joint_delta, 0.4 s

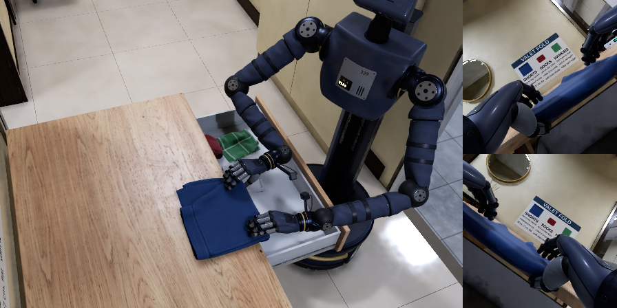R joints 49 30 -97 100 -39 -94 108, 578 -130 811, 76 -20 -62, 59 -16 79, 51, tips 15 14 125, 21 82 126, 4 79 126, -12 80 122, -27 83 109. L joints 35 26 -55 76 31 7 12, 660 28 811, 61 -50 -62, -47 39 -79, 48, tips 15 -15 125, 21 -78 125, 4 -78 125, -13 -75 121, -28 -91 109. Torso joints 651. Base. Camera 1366 419 2046, -54 -40 -74, -64 76 6

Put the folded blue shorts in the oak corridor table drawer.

R498500500507498494496487t500506500i500492500m500492500r500492500l500493500 L493507506514500494498487t500494500i500508500m500508500r500507500l500500500 B500500500
